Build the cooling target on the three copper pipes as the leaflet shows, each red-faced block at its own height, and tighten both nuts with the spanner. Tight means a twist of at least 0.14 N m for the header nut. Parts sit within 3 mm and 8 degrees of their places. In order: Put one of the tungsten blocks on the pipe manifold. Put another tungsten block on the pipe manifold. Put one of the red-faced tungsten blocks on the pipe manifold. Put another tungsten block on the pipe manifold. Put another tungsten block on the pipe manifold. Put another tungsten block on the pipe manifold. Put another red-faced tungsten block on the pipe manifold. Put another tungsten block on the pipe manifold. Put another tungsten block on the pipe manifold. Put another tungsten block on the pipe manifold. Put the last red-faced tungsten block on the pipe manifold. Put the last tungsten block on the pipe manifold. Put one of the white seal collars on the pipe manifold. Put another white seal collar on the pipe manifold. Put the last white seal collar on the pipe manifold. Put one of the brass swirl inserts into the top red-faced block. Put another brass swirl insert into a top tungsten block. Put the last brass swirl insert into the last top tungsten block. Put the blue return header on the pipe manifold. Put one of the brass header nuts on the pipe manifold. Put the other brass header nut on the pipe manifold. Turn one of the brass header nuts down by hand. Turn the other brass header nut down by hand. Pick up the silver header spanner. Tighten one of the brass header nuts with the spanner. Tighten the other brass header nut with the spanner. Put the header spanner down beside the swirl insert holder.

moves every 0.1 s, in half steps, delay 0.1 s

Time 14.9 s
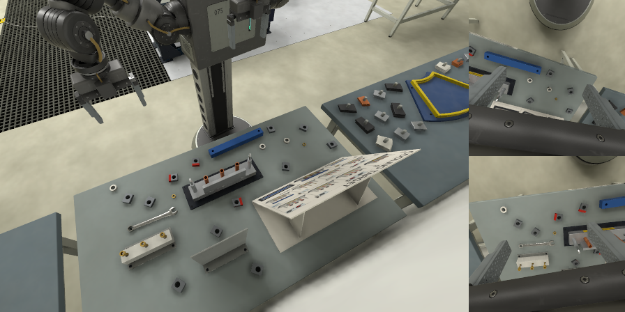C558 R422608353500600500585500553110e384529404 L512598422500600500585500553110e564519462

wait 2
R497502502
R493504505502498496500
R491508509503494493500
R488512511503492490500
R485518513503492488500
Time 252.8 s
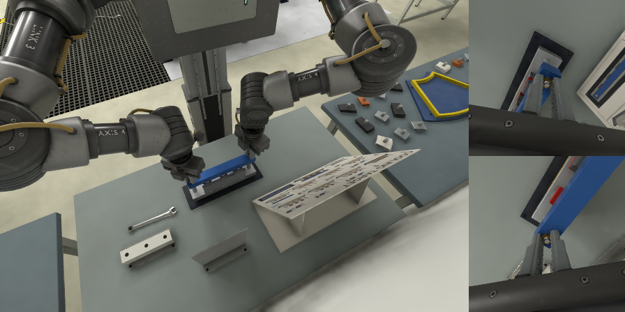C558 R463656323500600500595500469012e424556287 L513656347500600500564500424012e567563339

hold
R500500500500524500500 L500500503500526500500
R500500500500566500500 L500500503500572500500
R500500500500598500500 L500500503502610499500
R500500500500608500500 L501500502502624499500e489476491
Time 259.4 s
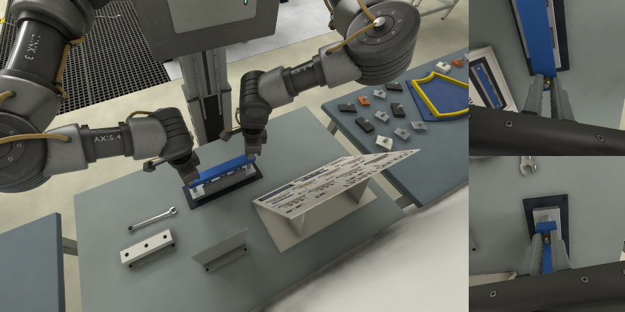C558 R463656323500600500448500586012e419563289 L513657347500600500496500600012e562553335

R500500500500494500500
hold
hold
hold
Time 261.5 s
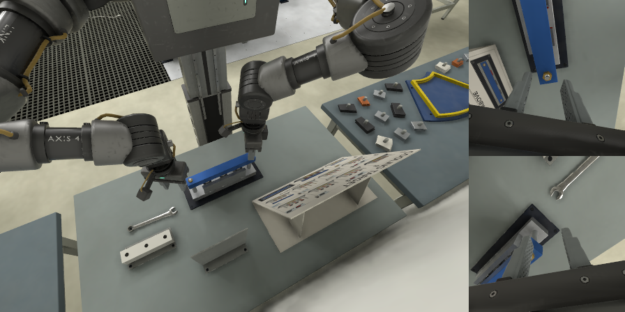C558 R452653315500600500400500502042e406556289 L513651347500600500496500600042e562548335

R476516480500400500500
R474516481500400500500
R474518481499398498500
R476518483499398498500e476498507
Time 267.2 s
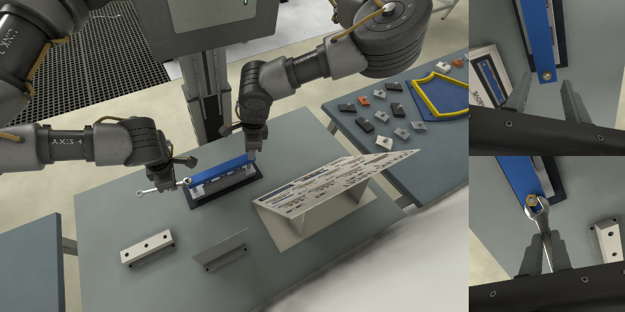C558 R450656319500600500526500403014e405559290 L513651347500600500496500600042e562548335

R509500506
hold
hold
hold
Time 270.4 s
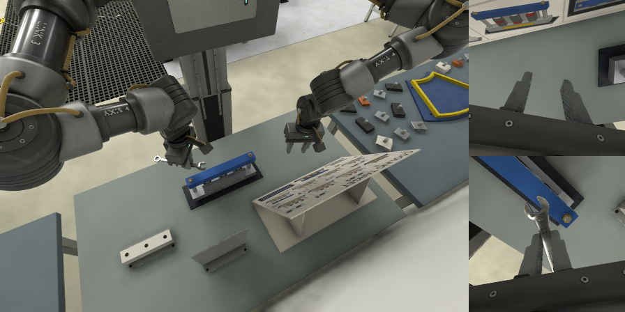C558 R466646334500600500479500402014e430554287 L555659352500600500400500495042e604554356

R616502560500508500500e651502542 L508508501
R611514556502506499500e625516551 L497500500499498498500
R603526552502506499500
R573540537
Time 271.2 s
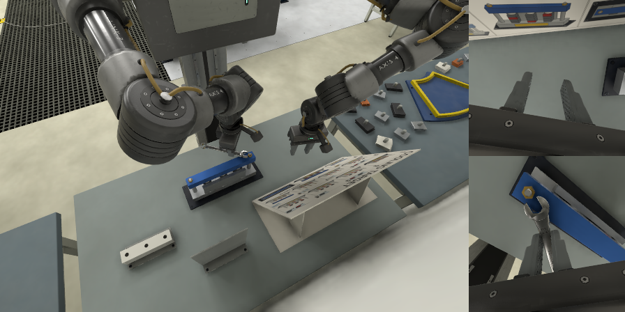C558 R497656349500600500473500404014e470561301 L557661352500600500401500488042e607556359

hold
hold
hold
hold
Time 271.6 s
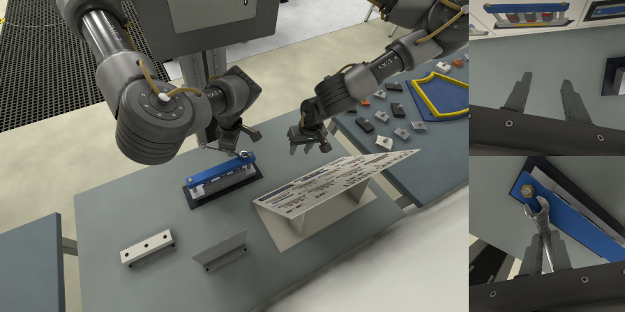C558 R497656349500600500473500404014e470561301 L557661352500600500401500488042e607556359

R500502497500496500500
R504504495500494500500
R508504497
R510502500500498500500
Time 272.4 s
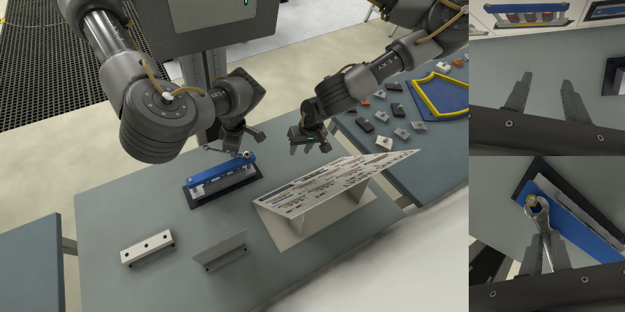C558 R500656349500600500476500403014e471561302 L557661352500600500401500488042e607556359

R510500500
hold
hold
hold
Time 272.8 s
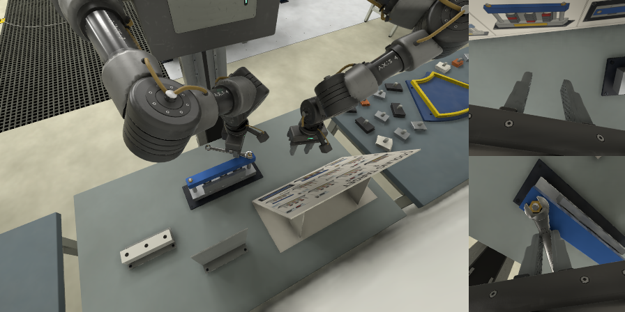C558 R501656349500600500476500403014e472561303 L557661352500600500401500488042e607556359

R501500502500504500500
R502500506500514500500
R501498509500522500500
R503498510500526500500
R503498510500528500500
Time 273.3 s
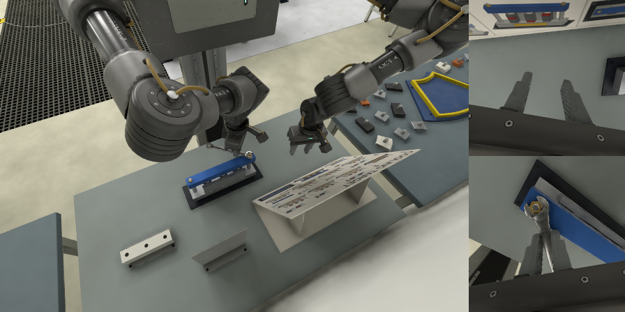C558 R502656350500600500466500406014e473562304 L557661352500600500401500488042e607556359

R504498512500530500500
R504498512500528500500
R505500511500528500500
R505500511500528500500
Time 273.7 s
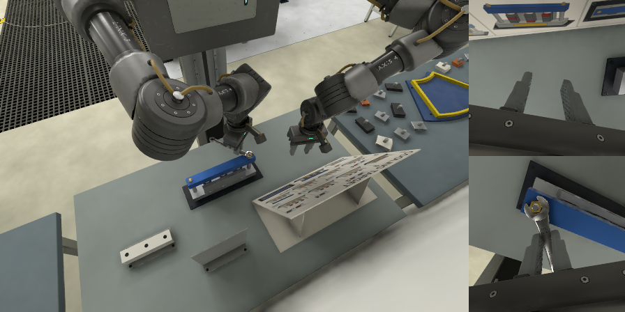C558 R502656352500600500450500413014e474563305 L557661352500600500401500488042e607556359

R505500511502528499500
R504500509502524499500
R502498506500516500500
hold
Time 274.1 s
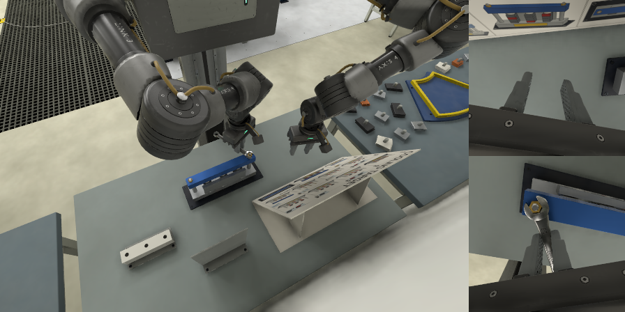C558 R503656354500600500436500423014e475565306 L557661352500600500401500488042e607556359

hold
R498500501500496500500
R494500499500490500500
R485498503
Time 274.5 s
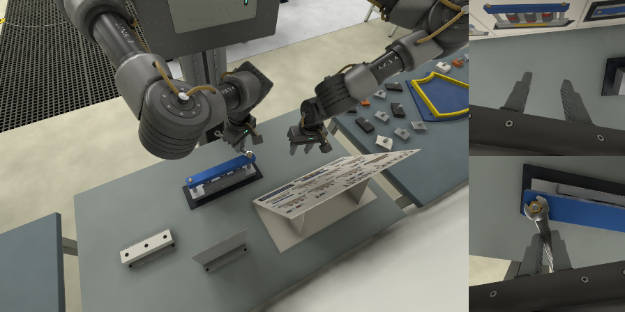C558 R503656354500600499435500424014e475565306 L557661352500600500401500488042e607556359

R479498508
R475500510e499492496
R473498510e502486496
R466482504500496500500e503466490
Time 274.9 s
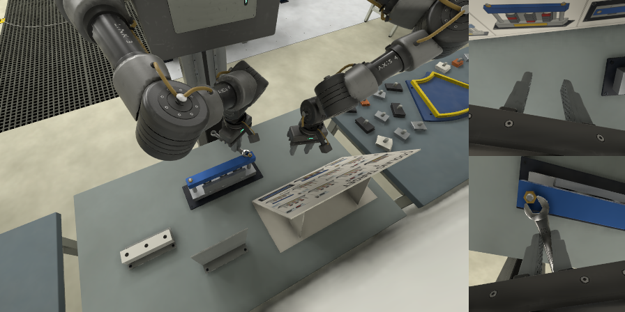C558 R500656355500600500437500422014e474564305 L557661352500600500401500488042e607556359

R456470500501492502500e494462485
R425480492501484502500e469478473
R396500488501478502500e442506467
R376518485500468500500e422528463
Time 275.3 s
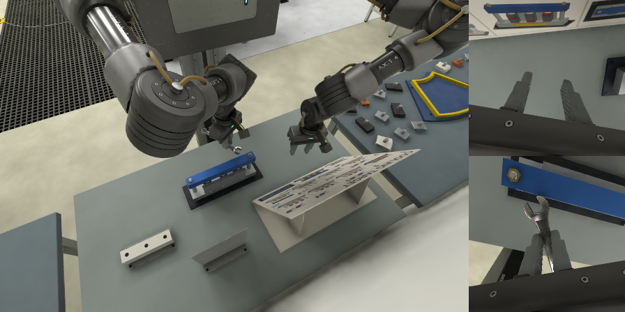C558 R490653355500600500442500419014e473559302 L557661352500600500401500488042e607556359

R372526483500462500500e406540464
R377532472500456500500e370550463
R383536460501452502500e330548464
R394538441501450502500e295530472
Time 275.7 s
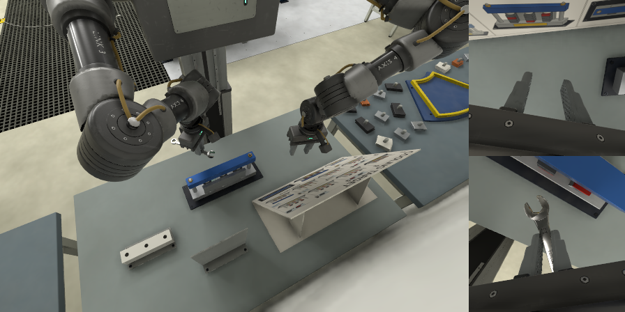C558 R465657351500600500464500407014e453566295 L557661352500600500401500488042e607556359

R407538424500450500500e279514490
R422538408499448498500
R436538396500448500500
R451536387500452500500
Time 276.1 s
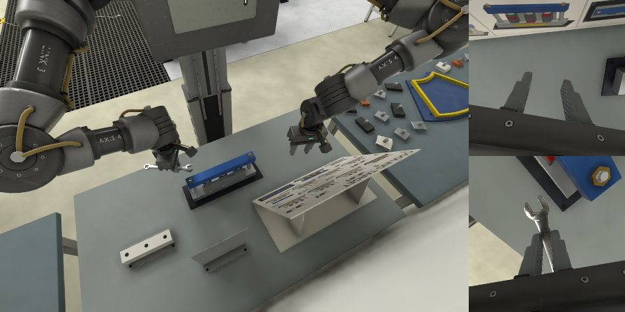C558 R446665336500600500499500400014e411570292 L557661352500600500401500488042e607556359

R462536382500456500500
R467544386499462498500
R473550397499470498500e474496509
R479554426499480498500e496510505
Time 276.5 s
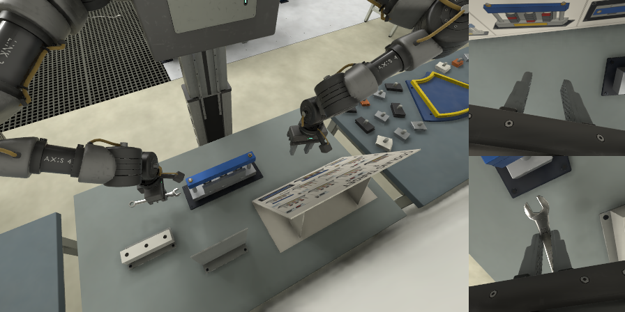C558 R437674313499600500529501404014e391566296 L557661352500600500401500488042e607556359

R486552456500488500500e505518504
R494534485e507516503
hold
hold
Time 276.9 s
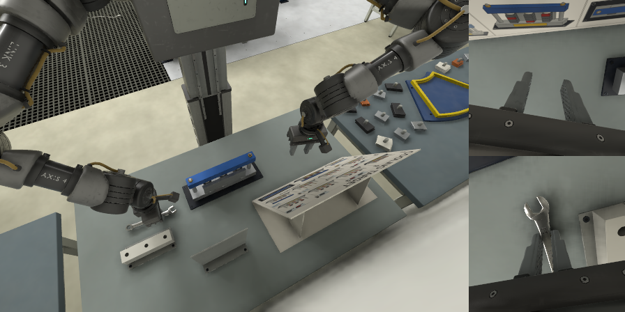C558 R434684302500600501538501408014e391569297 L557661352500600500401500488042e607556359

R501498502
hold
R500502500
R500506500
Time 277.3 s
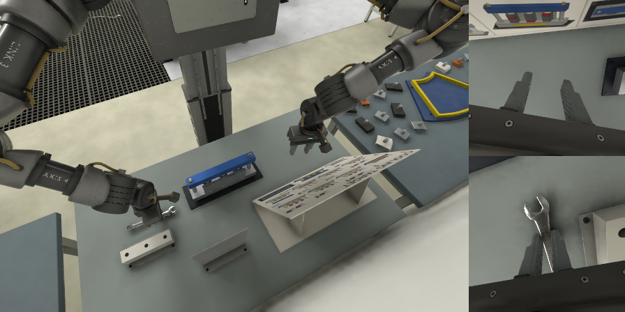C558 R434684302500600500538500408014e391569297 L557661352500600500401500488042e607556359

R501510502
R501510502
R500506500
hold
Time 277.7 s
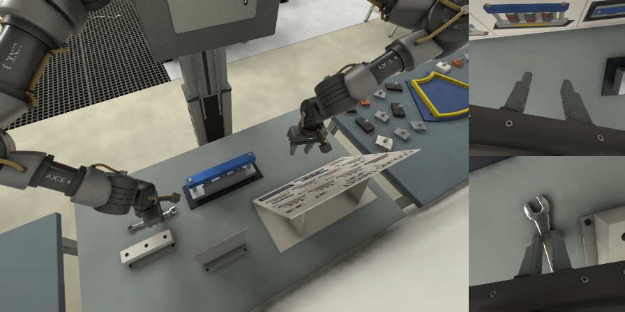C558 R434685303500600501538501408014e392570297 L557661352500600500401500488042e607556359

hold
R500500500497500500528
hold
R498500501500500500500
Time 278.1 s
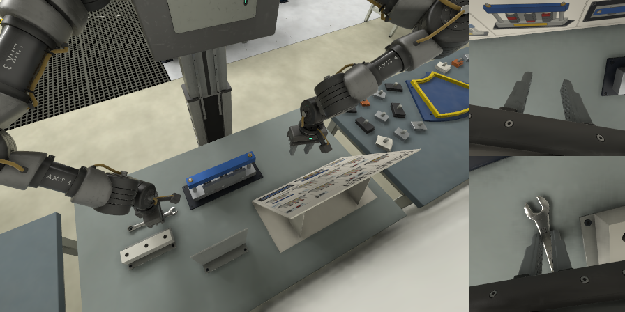C558 R434686302500600500538500408014e392570297 L557661352500600500401500488042e607556359

hold
R500500500
hold
R500496500
R500474500
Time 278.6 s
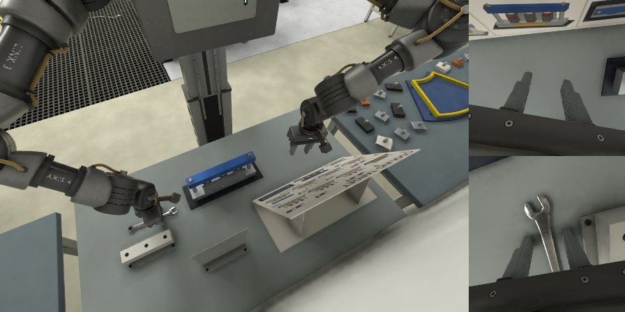C558 R434686302500600500538500408042e391570297 L557661352500600500401500488042e607556359

R500448500
R501418502
R501400502
R500406500
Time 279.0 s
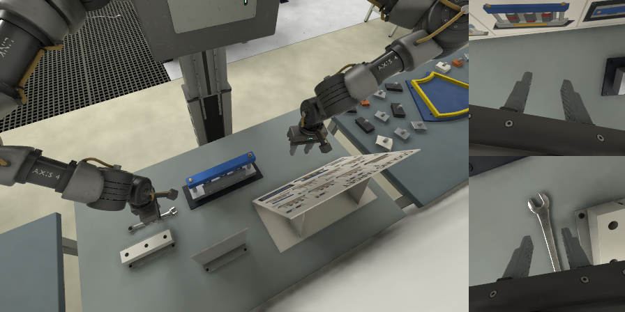C558 R434674302500600500538500408042e387561296 L557661352500600500401500488042e607556359

R500426500
R500460500
R500484500
R500498500
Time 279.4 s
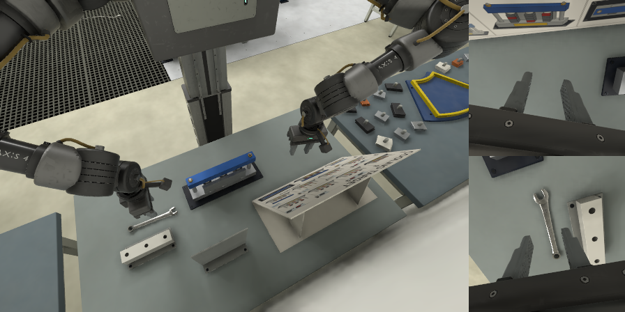C558 R434661302500600500538500408042e385555295 L557661352500600500401500488042e607556359

hold
hold
hold
hold
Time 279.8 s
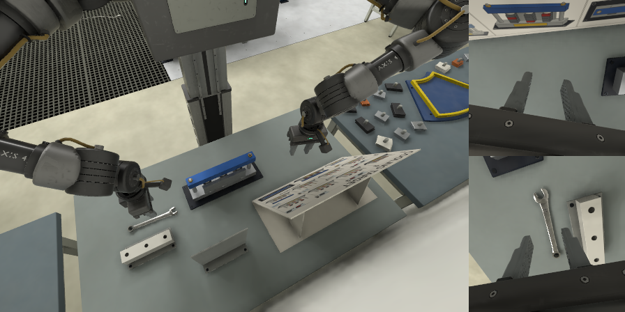C558 R434661302500600500538500408042e385555295 L557661352500600500401500488042e607556359

hold
hold
hold
hold
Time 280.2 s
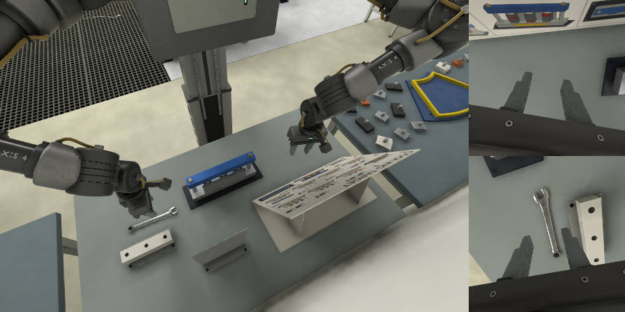C558 R434661302500600500538500408042e385555295 L557661352500600500401500488042e607556359

hold
hold
hold
hold
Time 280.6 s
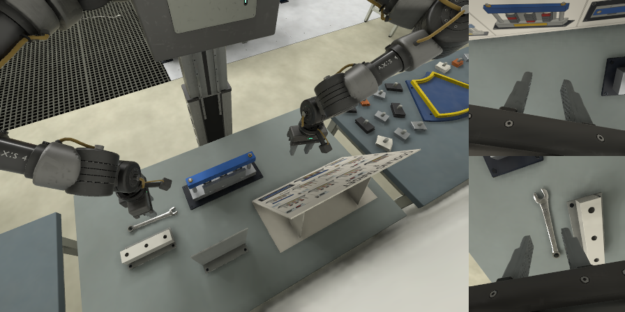C558 R434661302500600500538500408042e385555295 L557661352500600500401500488042e607556359

done
